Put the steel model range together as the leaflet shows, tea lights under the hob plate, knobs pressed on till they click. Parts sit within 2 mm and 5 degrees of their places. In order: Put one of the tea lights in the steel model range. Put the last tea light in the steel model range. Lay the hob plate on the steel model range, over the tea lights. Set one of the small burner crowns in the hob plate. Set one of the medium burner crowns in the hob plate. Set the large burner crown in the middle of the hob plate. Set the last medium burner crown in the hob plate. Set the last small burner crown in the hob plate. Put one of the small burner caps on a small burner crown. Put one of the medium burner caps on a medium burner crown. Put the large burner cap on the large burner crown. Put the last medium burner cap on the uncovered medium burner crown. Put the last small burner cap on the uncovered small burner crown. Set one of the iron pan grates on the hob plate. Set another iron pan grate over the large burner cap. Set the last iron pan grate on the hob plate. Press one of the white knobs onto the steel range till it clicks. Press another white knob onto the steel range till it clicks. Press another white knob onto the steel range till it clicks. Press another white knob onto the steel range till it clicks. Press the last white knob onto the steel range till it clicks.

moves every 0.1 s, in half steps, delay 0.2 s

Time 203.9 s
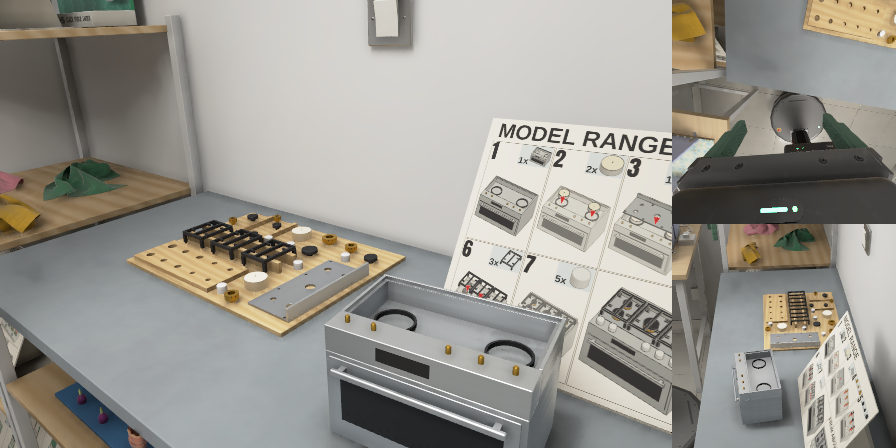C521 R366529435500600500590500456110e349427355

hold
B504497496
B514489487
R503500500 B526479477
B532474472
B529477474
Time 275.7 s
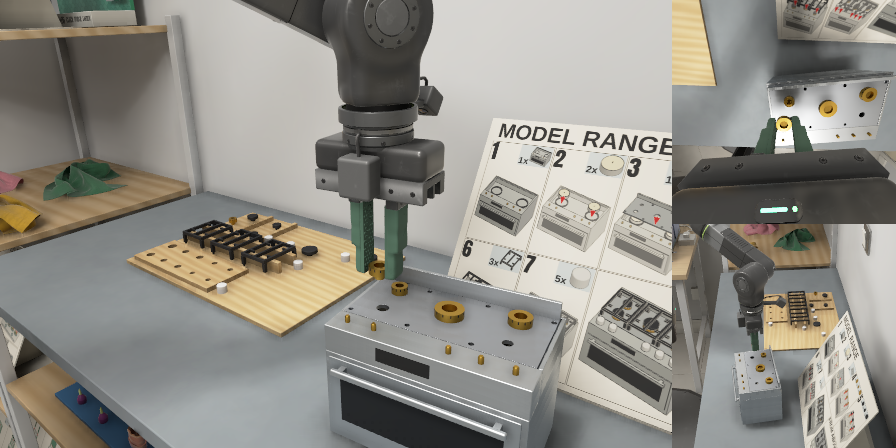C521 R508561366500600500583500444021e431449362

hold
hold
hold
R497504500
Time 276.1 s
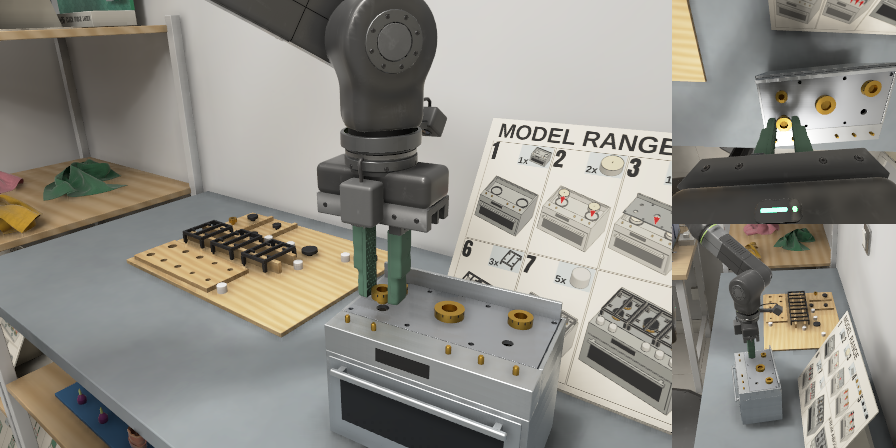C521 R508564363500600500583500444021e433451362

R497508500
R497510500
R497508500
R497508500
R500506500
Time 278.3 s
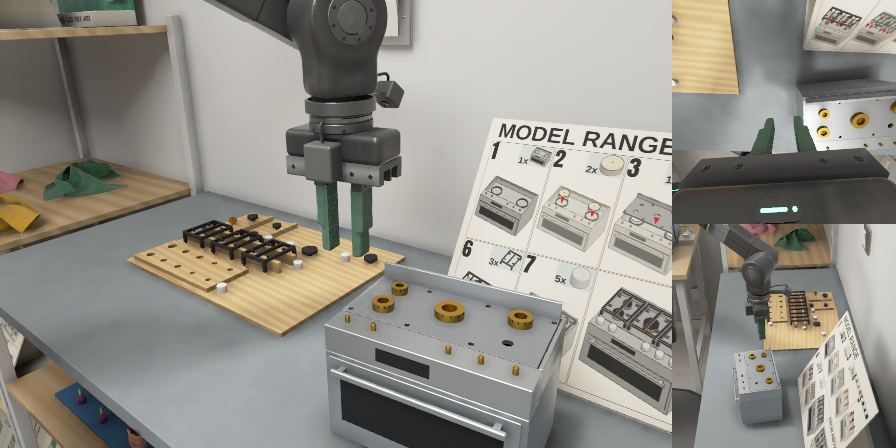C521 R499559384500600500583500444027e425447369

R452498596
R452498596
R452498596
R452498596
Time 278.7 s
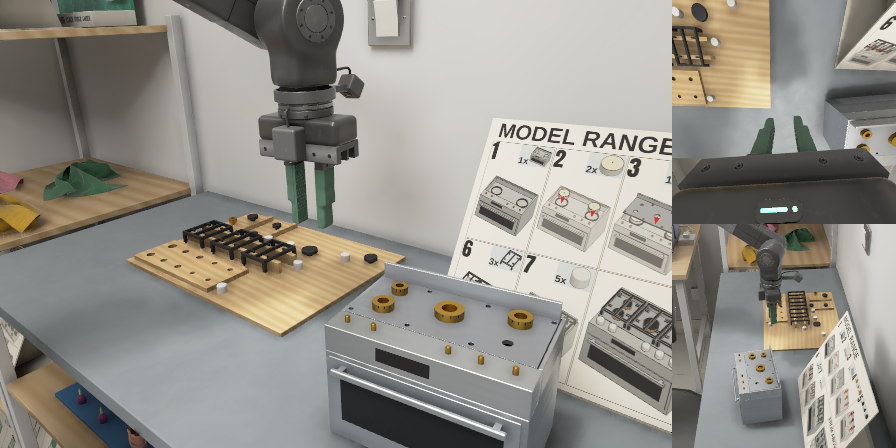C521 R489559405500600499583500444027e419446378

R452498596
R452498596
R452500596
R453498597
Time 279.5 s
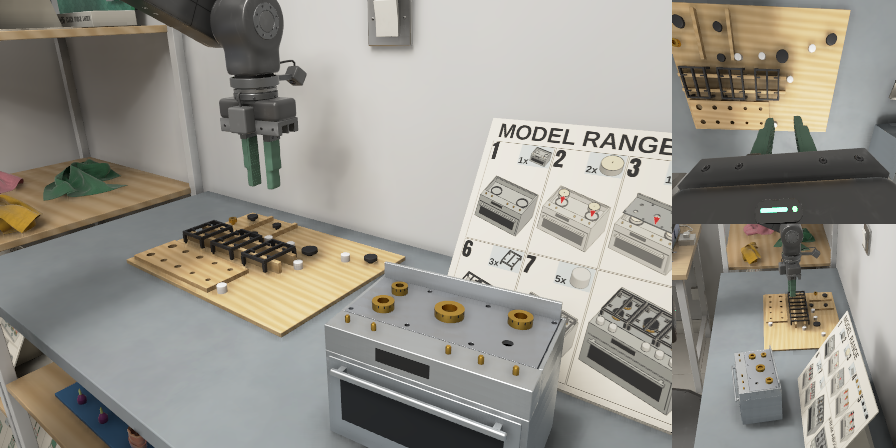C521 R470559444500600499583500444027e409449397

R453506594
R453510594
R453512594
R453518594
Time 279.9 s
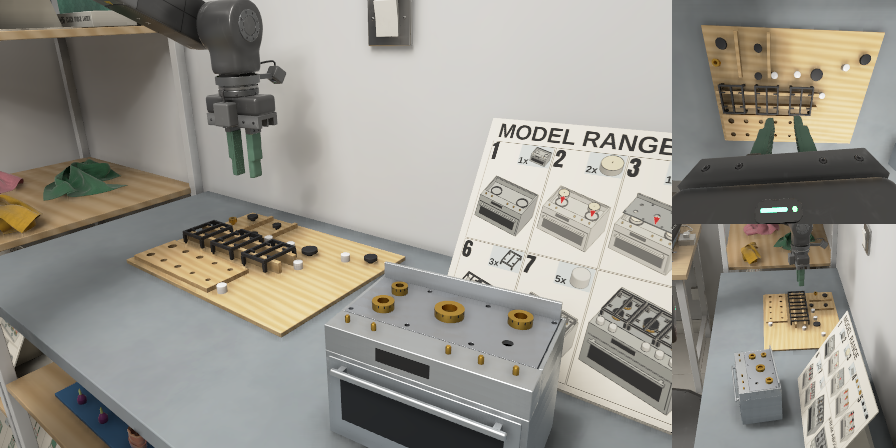C521 R459561467500600499583500444027e405454407

R454524593
R457534590
R459546584
R463558576
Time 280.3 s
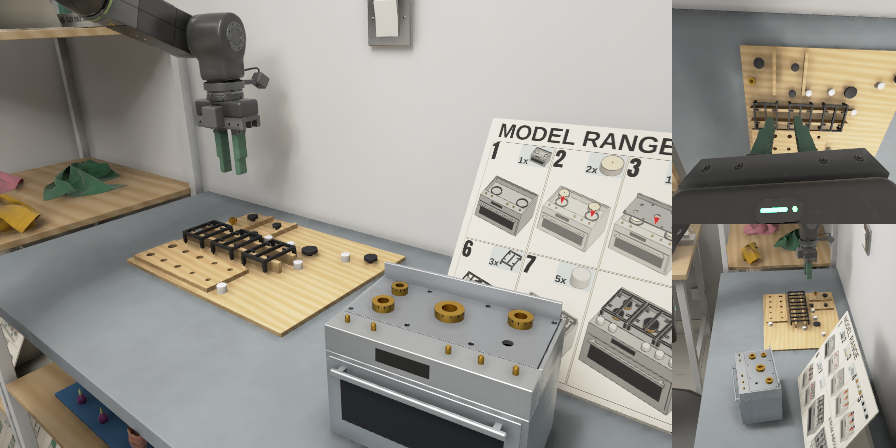C521 R450565488500600499583500444027e401463419

R470568559
R481572537
R491564516
R496546505
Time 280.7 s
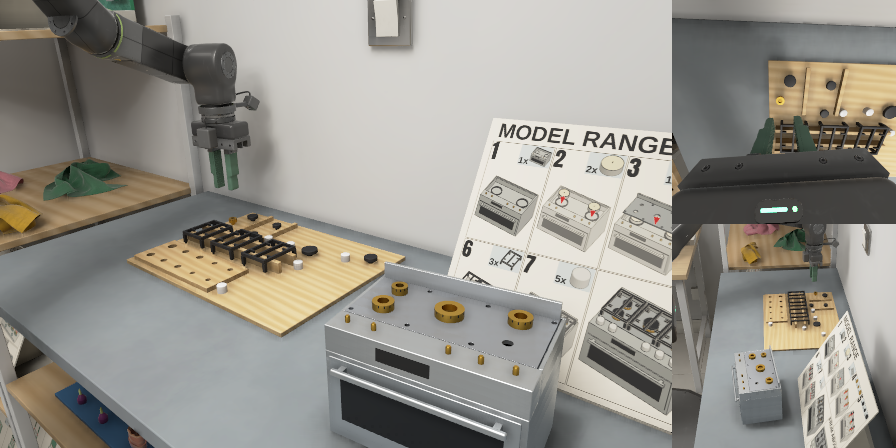C521 R443579503500600499583500444027e399477431

R500526500
hold
hold
hold
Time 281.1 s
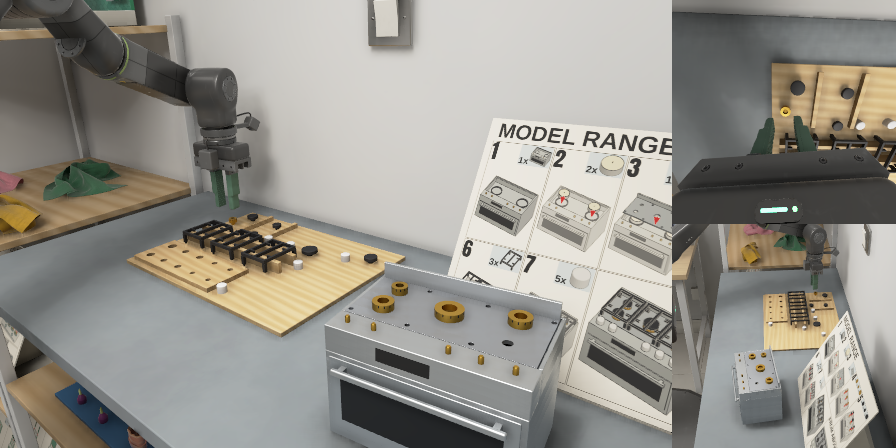C521 R442588504500600500583500444027e399483435

hold
hold
hold
R500498497
R501500496
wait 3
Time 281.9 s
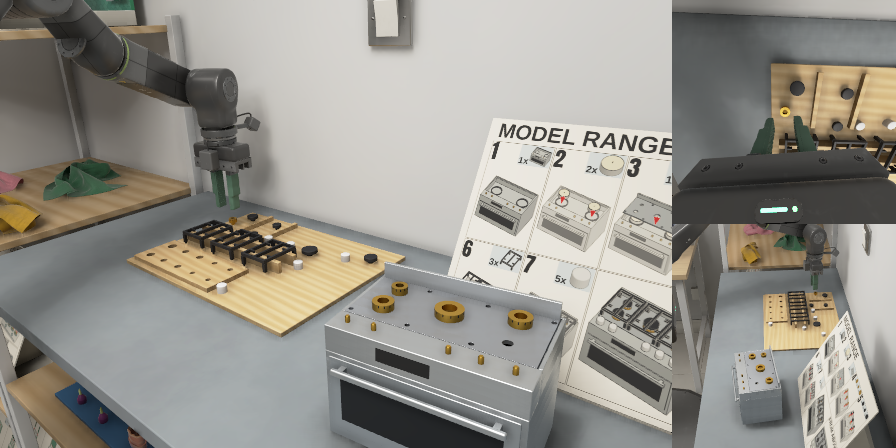C521 R442588504500600500583500444027e399483435

R502506501
R505514504
R506524502
R504530501
R503528500
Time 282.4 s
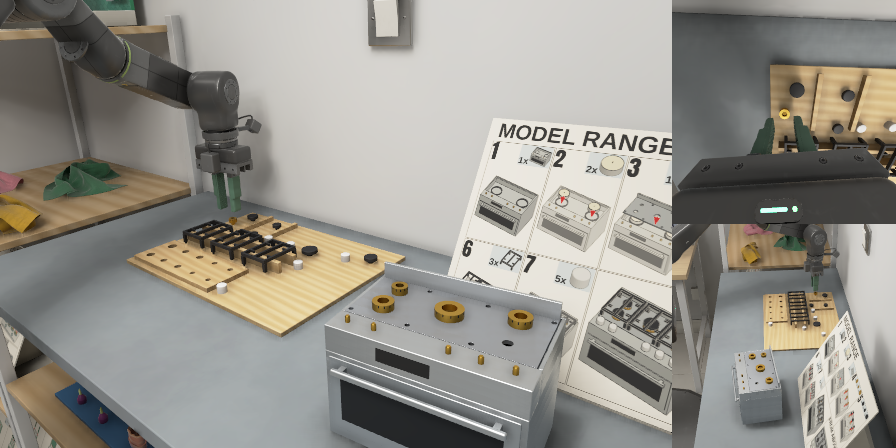C521 R443590505500600500583500444027e400485436

R501520498
R501508498
hold
R498498499
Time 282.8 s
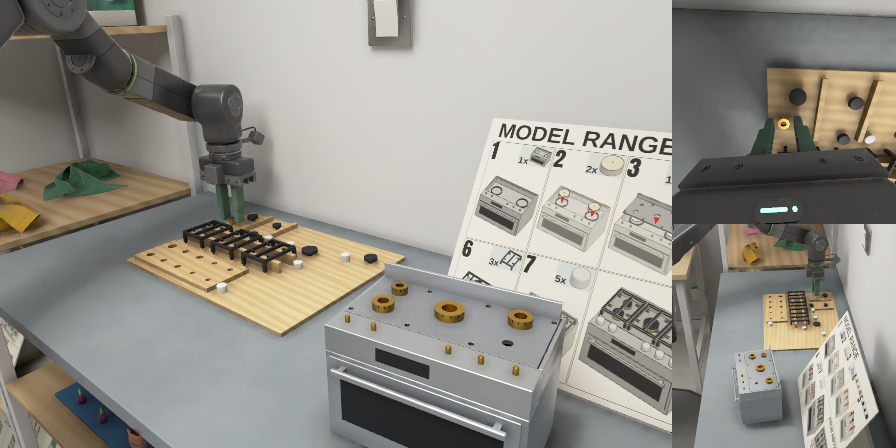C521 R444595505500600500583500444027e401489438

R498498499500500500482
hold
hold
hold
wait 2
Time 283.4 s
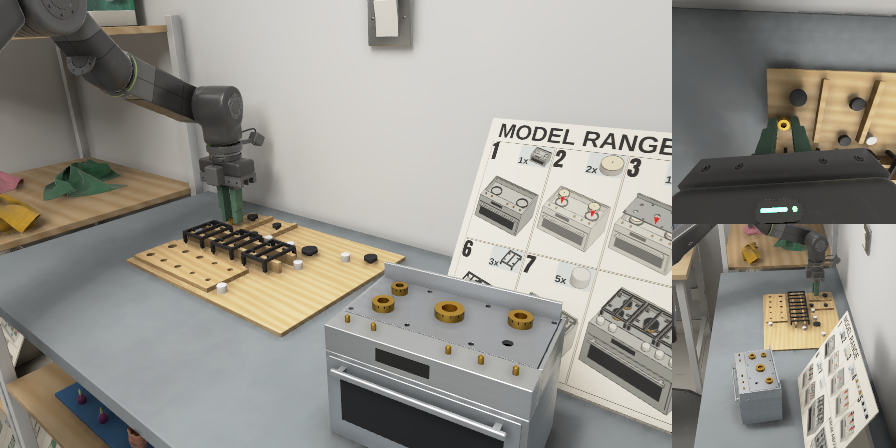C521 R443596505500600500583500444019e401489438

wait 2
R500484497
R500466497
R502440494
R507422485
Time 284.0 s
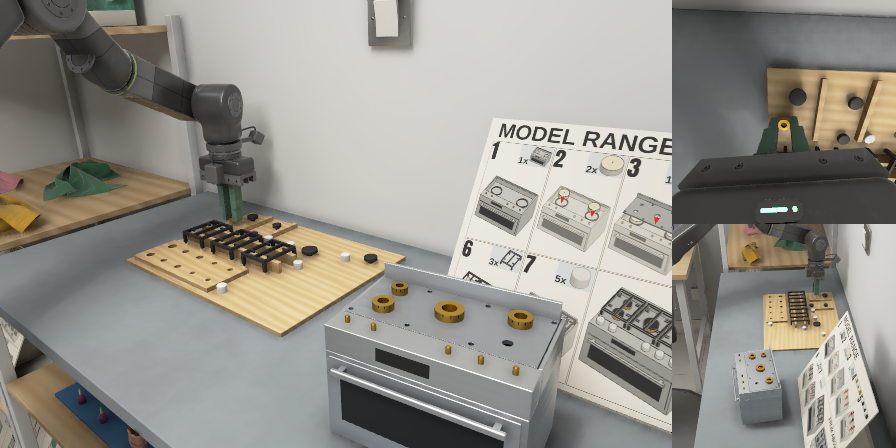C521 R444594505500600500583500444016e401489437

R516410466
R527412447
R539422431
R544436422
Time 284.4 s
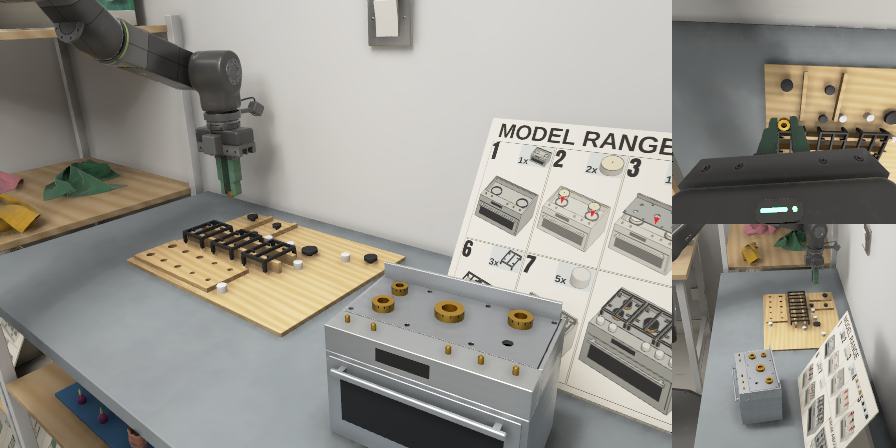C521 R446577500500600500583500444016e400479432

R549450413
R550460408
R551468407
R551472404
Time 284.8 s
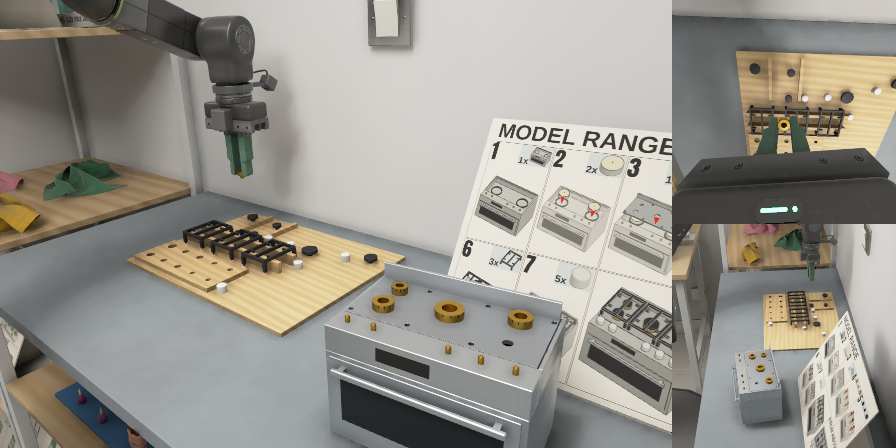C521 R454566486500600500583500444016e404465420

R552478403
R552482403
R554486404
R552488403
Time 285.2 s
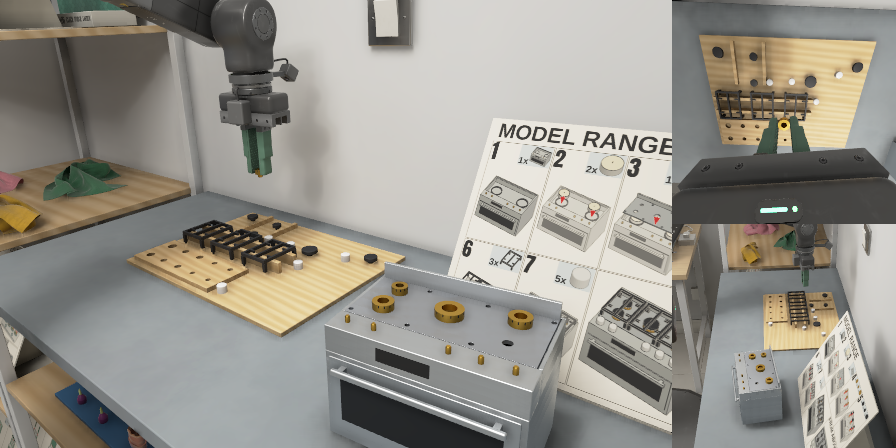C521 R466560466500600500583500444016e408456408

R554492401
R554494401
R554496404
R552496403
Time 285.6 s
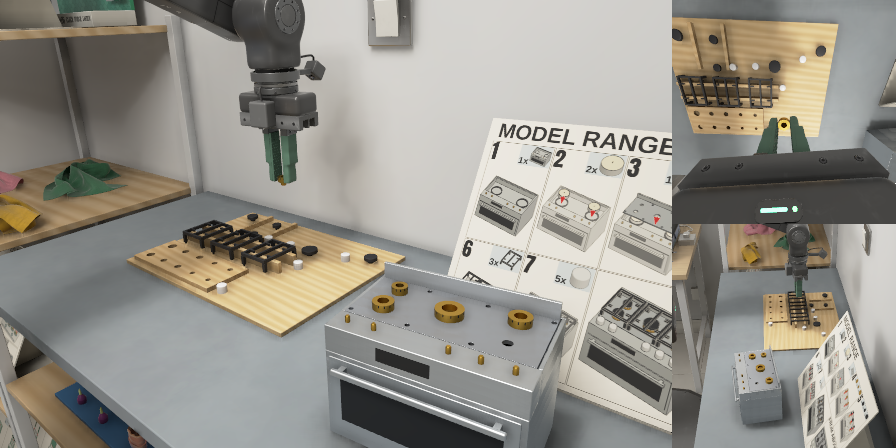C521 R479558442500600500583500444016e413452398

R552498403
R552498403
R552498403
R552498403
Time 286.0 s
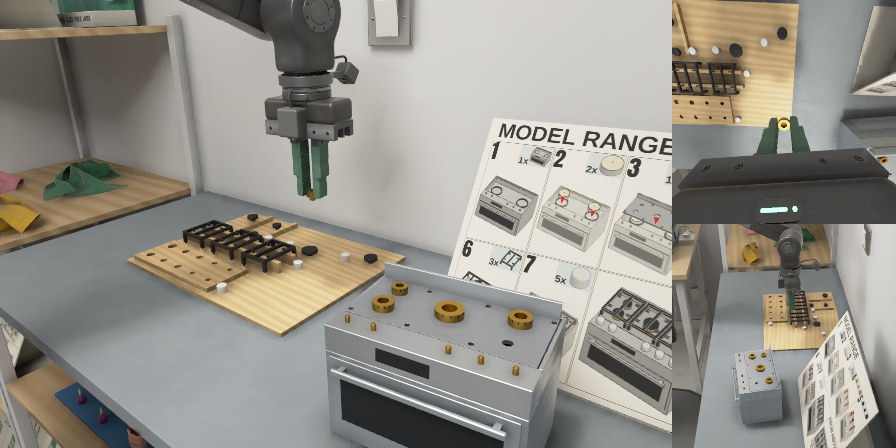C521 R491557422500600500583500444016e419450388

R552500403
R552500403
R551498404
R551496404
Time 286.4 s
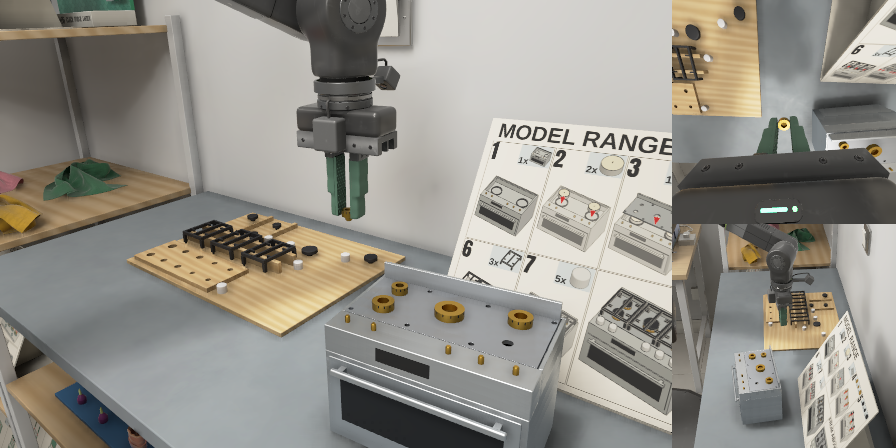C521 R501558403499600500583501444016e426450379

R552498403
R552498403
R551498404
R551498404
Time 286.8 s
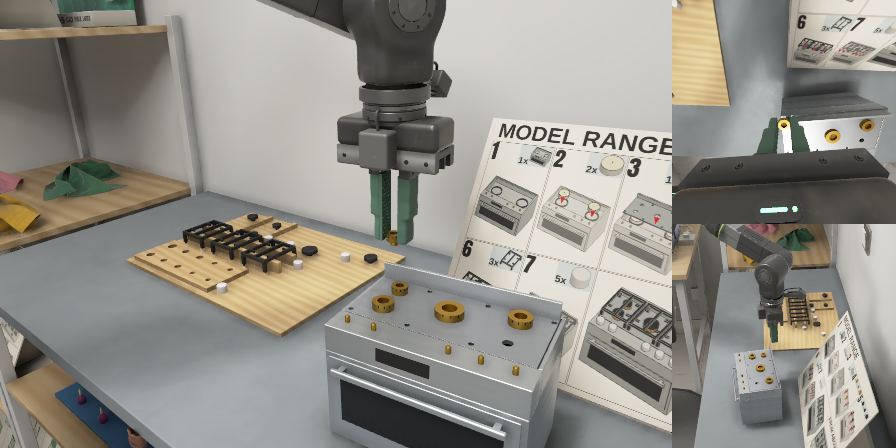C521 R513557383500600500583500444016e433453370

R552502403
R553504405
R546510413
R539518428
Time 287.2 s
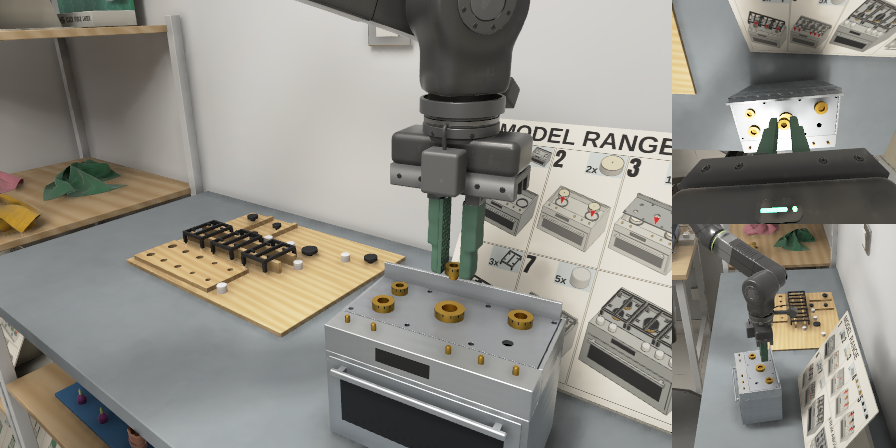C521 R526558359499600500583501444016e442458361

R522524456
R507526482
R498516496
hold
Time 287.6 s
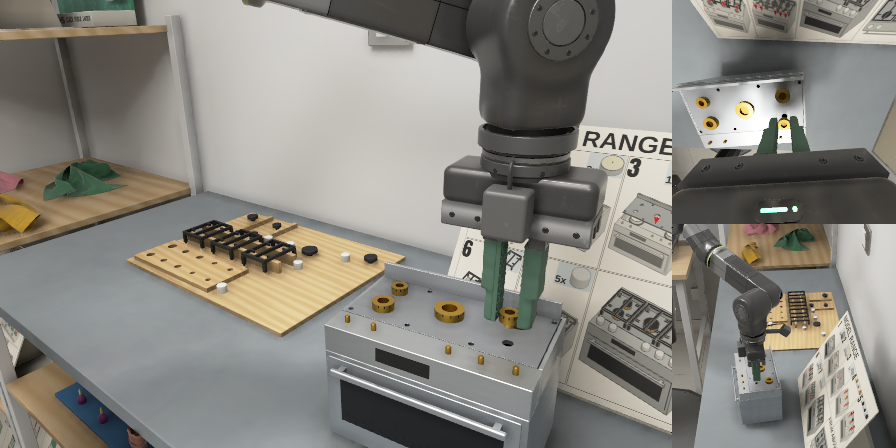C521 R534563346499600500583501444016e449465354

hold
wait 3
R496498502
hold
hold
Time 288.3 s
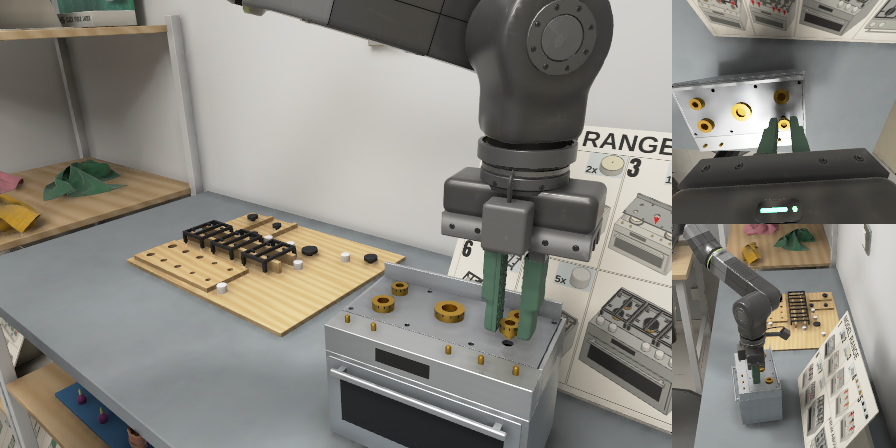C521 R534564346500600500583500444016e450466354

hold
R497502500
R497508500
R497510500
R498508499
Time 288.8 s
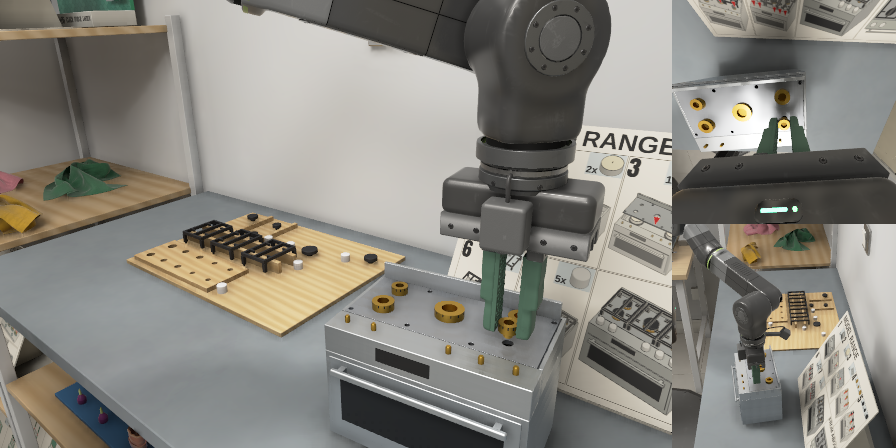C521 R533564347500600500583500444016e450466354

R498508499
R498508499
hold
hold
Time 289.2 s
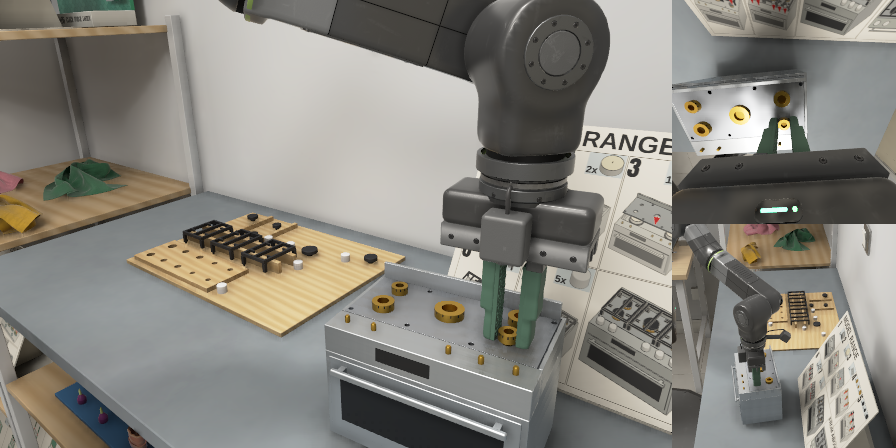C521 R534567346500600500583500444016e451467354

hold
hold
R497500500
hold
hold
R497502500500500500510
R497502500500500500506
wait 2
R498492499
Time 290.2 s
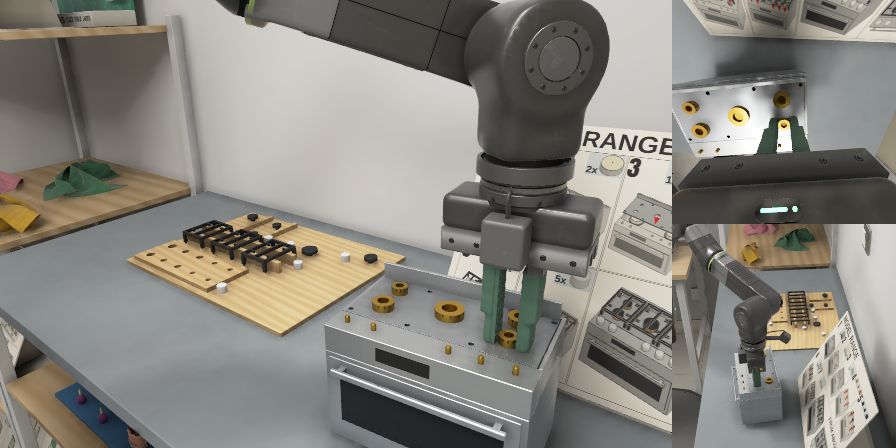C521 R534567346500600500583500444019e451467354

R497478500
R490464515
R476462543
R464470572501496498506
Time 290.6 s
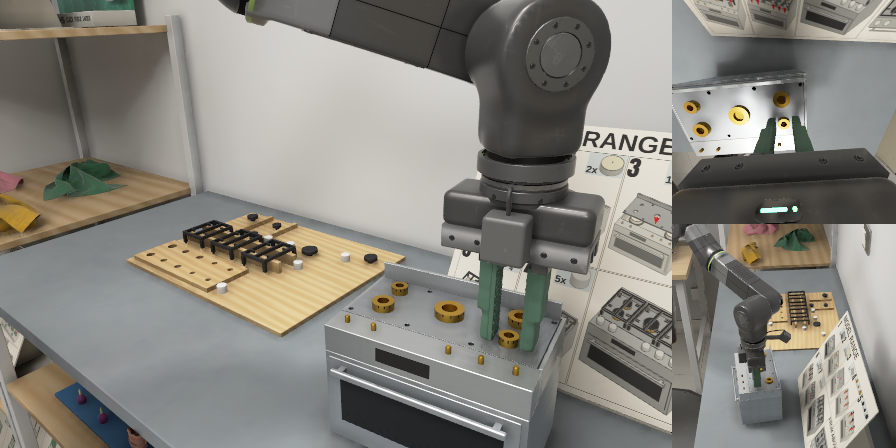C521 R534567346500600500583500444022e450467354

R457482592500490500500
R453490600500484500500
R452494601500476500500
R452496601500472500500
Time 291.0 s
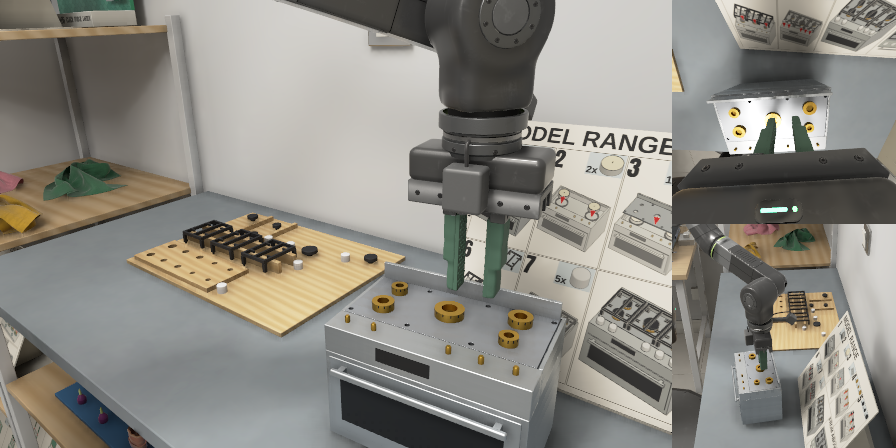C521 R527560360500600500585500447022e444460361

R452498601500472500500
R453500600502470501500
R452498599502470501500
R451498600500472500500
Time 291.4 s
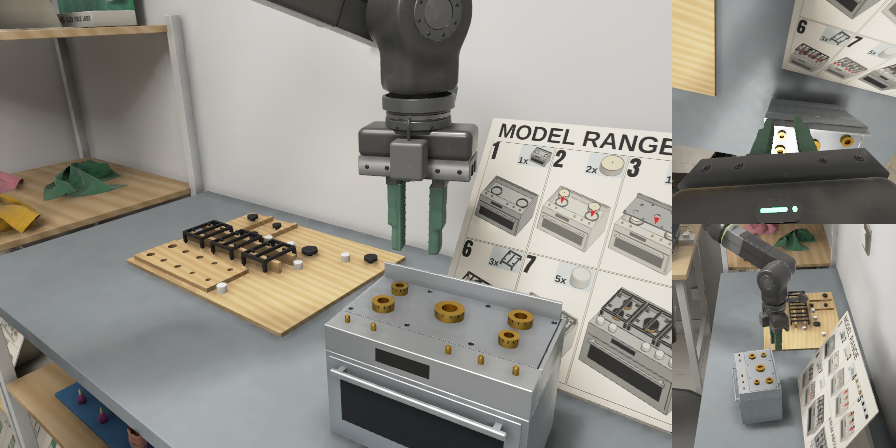C521 R519559380500600499592500462028e437456371

R452498601501472498500
R452498601500470500500
R452498601502470501500
R452498601502472501500
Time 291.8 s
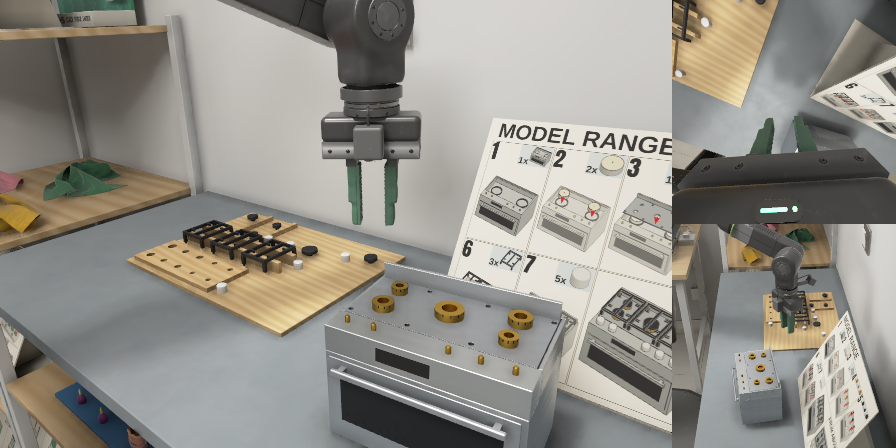C521 R508560404500600500599500485028e431454381

R452498599500472500500
R451498600500470500500
R452498601501470498500
R453500600503472500500
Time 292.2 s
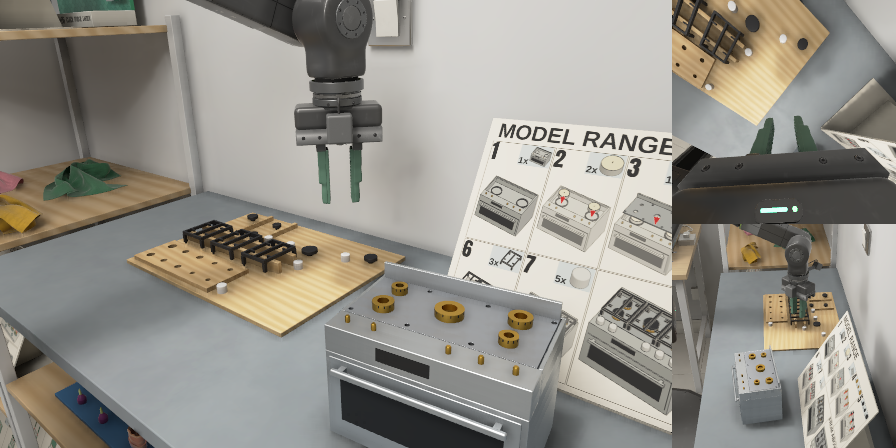C521 R499560423500600500600500504028e425455391

R453502600502472501500
R453506600500470500500
R452508601500470500500
R452512599500472500500
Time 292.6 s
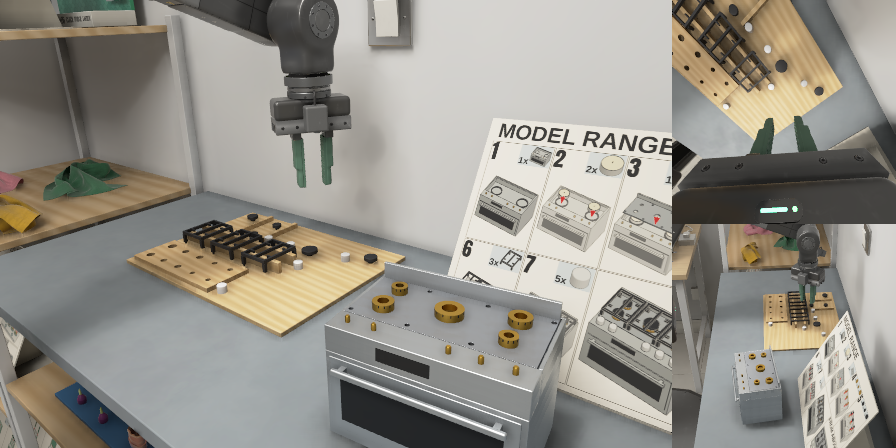C521 R488560448500600500596500528028e420458401

R453516597503472500500
R453524597503470500500
R455532595500470500500
R458544591500474500500
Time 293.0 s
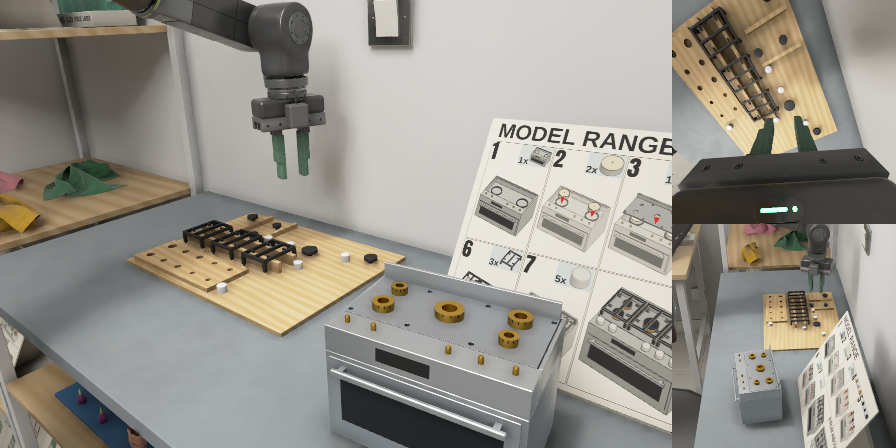C521 R478563469500600500587500549028e416465413

R462556584502480501500
R469568563503488500500
R478576541
R489568522
